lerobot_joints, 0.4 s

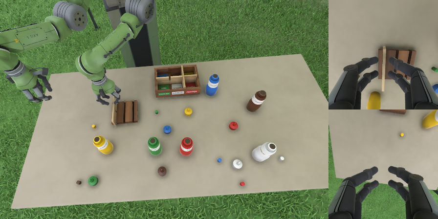R joints 45 -16 64 65 119 149 79, 361 -483 974, 0 0 -100, 100 -9 0, 22, tips 18 -19 146, 18 19 146, -18 19 147, -18 -19 146. L joints -54 38 0 51 145 108 96, 399 -241 851, 0 0 -100, 23 97 0, 22, tips 19 19 147, 18 -19 147, -18 -19 147, -18 19 146. Torso joints 801. Base. Camera 929 -103 1595, -46 10 -88, 31 95 -5
{"right_j1.pos": 45.3, "right_j2.pos": -16.0, "right_j3.pos": 64.3, "right_j4.pos": 64.9, "right_j5.pos": 118.8, "right_j6.pos": 149.1, "right_j7.pos": 78.7, "right_grip.pos": 17, "right_thumb_x.pos": 18.5, "right_thumb_y.pos": -18.8, "right_thumb_z.pos": 146.0, "right_index_x.pos": 18.4, "right_index_y.pos": 19.2, "right_index_z.pos": 146.5, "right_middle_x.pos": -18.4, "right_middle_y.pos": 19.2, "right_middle_z.pos": 146.6, "right_ring_x.pos": -18.4, "right_ring_y.pos": -19.1, "right_ring_z.pos": 146.3, "left_j1.pos": -54.0, "left_j2.pos": 37.7, "left_j3.pos": 0.3, "left_j4.pos": 51.1, "left_j5.pos": 145.3, "left_j6.pos": 108.1, "left_j7.pos": 96.0, "left_grip.pos": 17, "left_thumb_x.pos": 18.5, "left_thumb_y.pos": 19.1, "left_thumb_z.pos": 146.7, "left_index_x.pos": 18.4, "left_index_y.pos": -18.8, "left_index_z.pos": 146.6, "left_middle_x.pos": -18.4, "left_middle_y.pos": -18.9, "left_middle_z.pos": 146.6, "left_ring_x.pos": -18.4, "left_ring_y.pos": 19.1, "left_ring_z.pos": 146.1, "t1.pos": 801.4, "forward.pos": 0.0, "left.pos": 0.0, "turn_left.pos": 0.0}

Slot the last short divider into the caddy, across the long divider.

{"right_j1.pos": 45.2, "right_j2.pos": -16.1, "right_j3.pos": 64.3, "right_j4.pos": 64.9, "right_j5.pos": 118.8, "right_j6.pos": 149.2, "right_j7.pos": 78.7, "right_grip.pos": 18, "right_thumb_x.pos": 18.5, "right_thumb_y.pos": -18.2, "right_thumb_z.pos": 146.0, "right_index_x.pos": 18.4, "right_index_y.pos": 19.3, "right_index_z.pos": 146.4, "right_middle_x.pos": -18.4, "right_middle_y.pos": 19.6, "right_middle_z.pos": 146.5, "right_ring_x.pos": -18.4, "right_ring_y.pos": -19.4, "right_ring_z.pos": 146.3, "left_j1.pos": -54.0, "left_j2.pos": 37.9, "left_j3.pos": -0.1, "left_j4.pos": 50.7, "left_j5.pos": 145.8, "left_j6.pos": 107.1, "left_j7.pos": 96.4, "left_grip.pos": 17, "left_thumb_x.pos": 18.5, "left_thumb_y.pos": 19.0, "left_thumb_z.pos": 146.7, "left_index_x.pos": 18.4, "left_index_y.pos": -19.1, "left_index_z.pos": 146.6, "left_middle_x.pos": -18.4, "left_middle_y.pos": -19.6, "left_middle_z.pos": 146.5, "left_ring_x.pos": -18.4, "left_ring_y.pos": 19.1, "left_ring_z.pos": 146.0, "t1.pos": 801.4, "forward.pos": 0.1, "left.pos": 0.0, "turn_left.pos": 0.0}
